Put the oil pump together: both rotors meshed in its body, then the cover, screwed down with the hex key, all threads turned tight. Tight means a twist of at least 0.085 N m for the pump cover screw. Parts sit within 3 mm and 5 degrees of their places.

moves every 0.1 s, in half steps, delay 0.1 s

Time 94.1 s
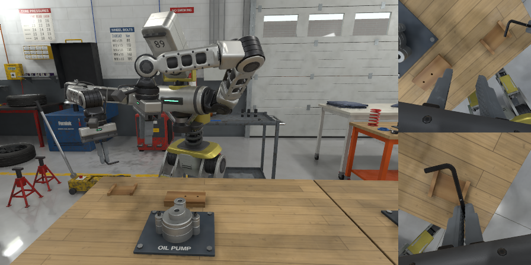C515 R419574427516598488421505439004e368519490 L458550410487599510443484581036e537488418

R479470491469446476500 L417490519524442517500
R481468491470458472500 L416488521523454521500
R483468490470474466500 L416488521522468527500
R485470490473486460500 L416486521522482533500e482520487
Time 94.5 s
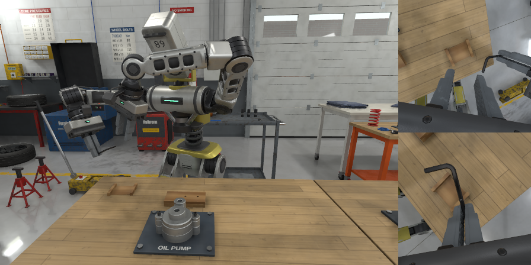C515 R414567424541588477450501414004e361525501 L439548414468593519421463548031e528489417

R487474490475494462500 L427486518520492533500e486524486
R489476492478500467500 L439488516516498529500
R493482495485500476500 L458492510511500522500
R494488497492500485500 L473494506508500515500
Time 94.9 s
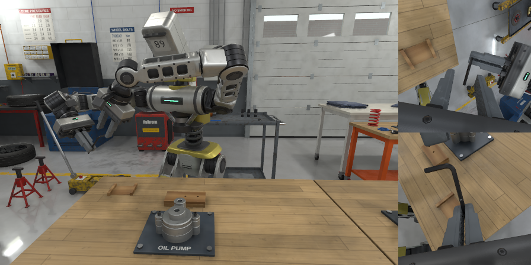C515 R411561423564568465453499412004e357533510 L424545417447580528429440537031e525494414

R498494498497500492500 L488496502
hold
hold
hold
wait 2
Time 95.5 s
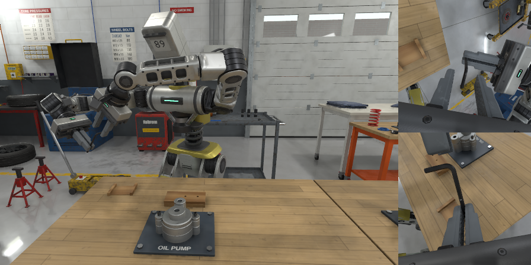C515 R411560422568564464453500412004e357535512 L422544418443577530432436535031e524496413

R502500500
hold
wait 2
L496504501500500500495
L491510505500502500491
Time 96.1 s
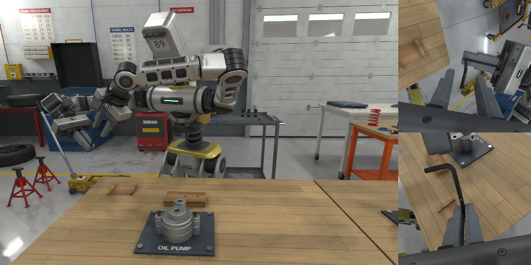C515 R411560422568564464453500412004e357535512 L422544418443577530432436535031e524496413

L487518508
L480524511
L478532513
L476534513
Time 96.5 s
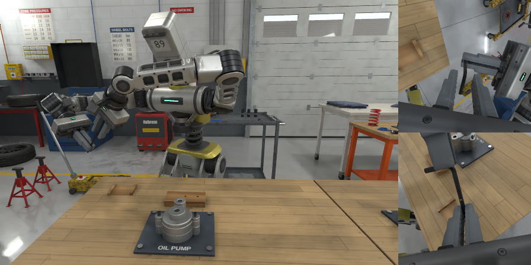C515 R411560422568564464453500412004e357535512 L419548420443577531432436536022e521498413

L476532513
L478528511
L484520510
L491514505
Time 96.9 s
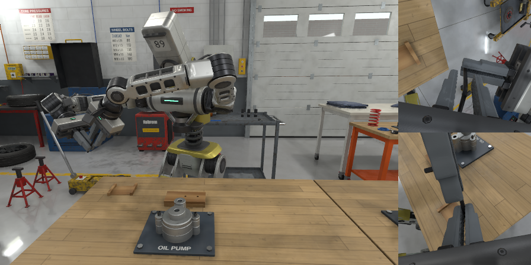C515 R411560422568564464453500412004e357535512 L414555422444577531432436536022e516500412

L495508503
hold
hold
hold
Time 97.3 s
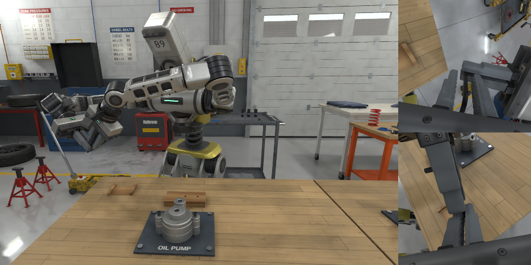C515 R411560422568564464453500412004e357535512 L412557423443577530432436536022e514501412

L500498498498500500478
hold
L500500500
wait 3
R500500500500500500516
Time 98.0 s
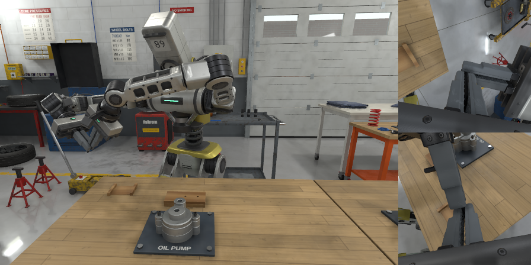C515 R411560422568564464453500412004e357535512 L412557423444577530432436536005e514500412

hold
hold
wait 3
R495496503
R489490507
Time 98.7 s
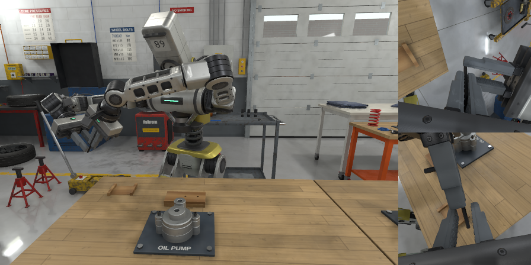C515 R411560422568564464453500412020e357535512 L412557423444577530432436536005e514500412

R481482509
R474474515
R469470518
R471472516
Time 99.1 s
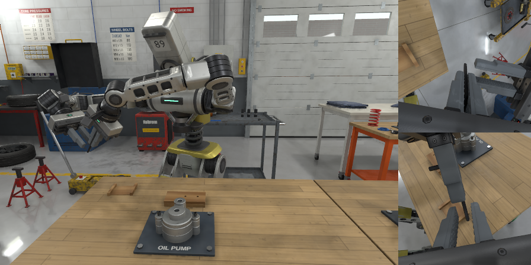C515 R407557424568564464453500412020e356534514 L412557423444577530432436536005e514500412

R478480511
R485486508
hold
hold
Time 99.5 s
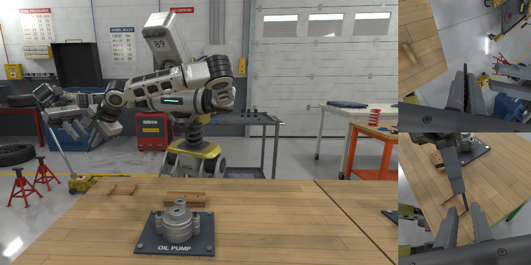C515 R402552427568564464453500412020e356532517 L412557423444577530432436536005e514500412

hold
hold
L509502495499500496500
R500500500 L518506486493500489500
L532510472487500478500
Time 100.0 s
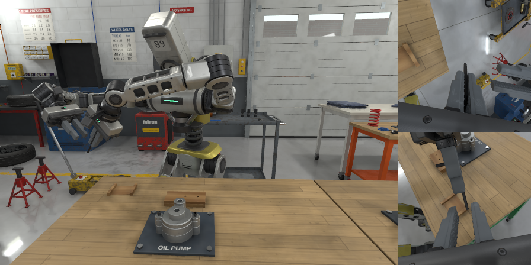C515 R402552427568564464453500412020e356532517 L413557423444578530431437537005e514500413

L544512462484498468500
L555516451483490459500
L564516444484478457500
L571514439487462460500e492458527
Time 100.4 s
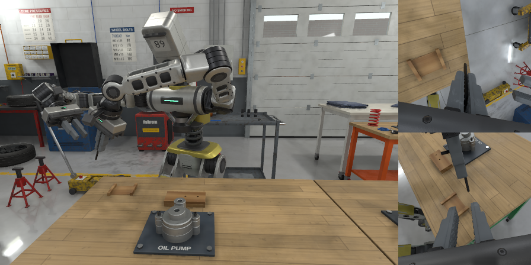C515 R402552427568564464453500412020e356532517 L422560415463591519418458540005e512494416

L571514437491446462500e498472518
L569514439496434467500e510502497
Re500494500 L569512441498428471500e521520483
L564508444499424478500e527524480
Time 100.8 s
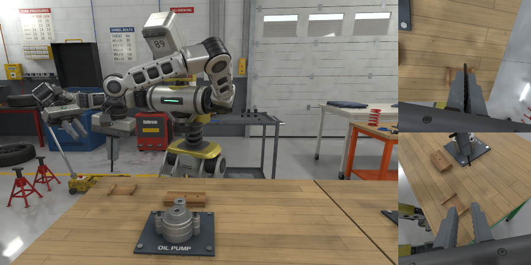C515 R402552427568564464453500412020e356532517 L438563401486599505401486506005e513490419

L560506450500418486500e529520482
L555504453501416492500e532514486
L551502455501414494500e534516487
L551502455501412496500e532512490
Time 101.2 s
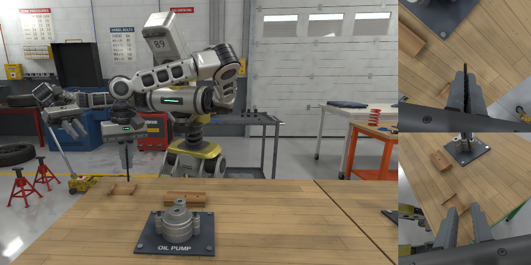C515 R402552427568564464453500412020e356531517 L452564390497600501415498447005e519494415

L551504455500412498500e534516491
L550508457500414498500e531514492
L548516456500416498500
L546524458500420498500
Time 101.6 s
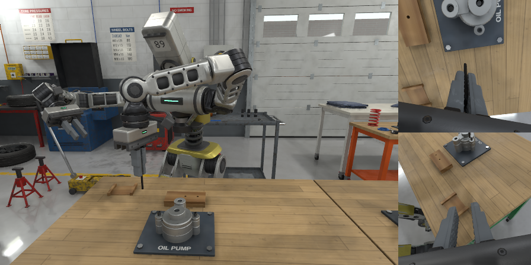C515 R402552427568564464453500412020e356532517 L463565380499600500466500406005e527497413

L542528461500428500500
L532528470500446500500
L523524481500464500500
L512518489498480500500
